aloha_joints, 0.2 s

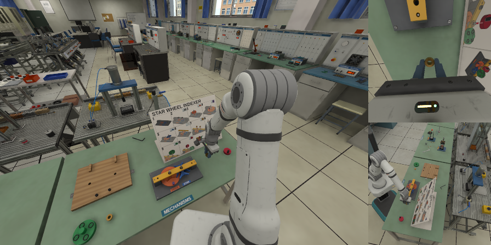R joints -10 25 125 0 30 67, 477 75 66, 1 0 -100, 84 55 1, 25. Torso joints 474. Base. Camera 8 161 715, 75 10 -65, 13 -99 0
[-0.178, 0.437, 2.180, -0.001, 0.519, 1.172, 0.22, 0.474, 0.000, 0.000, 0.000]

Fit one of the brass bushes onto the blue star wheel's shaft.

[-0.271, 0.346, 2.220, 0.001, 0.572, 1.264, 0.00, 0.474, 0.000, 0.000, 0.000]
